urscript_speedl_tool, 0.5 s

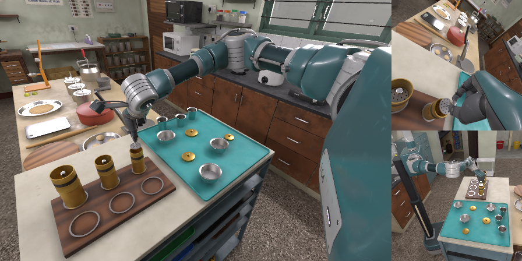R -196 380 515, 0 100 -1, -50 0 87, 1, tips 15 35 124, 16 58 125, 6 44 64, -10 42 57, -22 41 52. Base. Camera 559, 3 56 83, 100 -5 0

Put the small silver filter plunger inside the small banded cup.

speedl(in_tool([0.002, -0.001, 0.059, 0.00, 0.00, 0.00]), a=5)
rq_move(255)
set_thumb([0.003, 0.000, 0.001])
set_index([0.000, 0.000, 0.000])
set_middle([0.000, 0.000, 0.000])
set_ring([0.000, 0.000, 0.000])
set_little([0.000, 0.000, 0.000])
set_base([0.000, 0.000, 0.000])
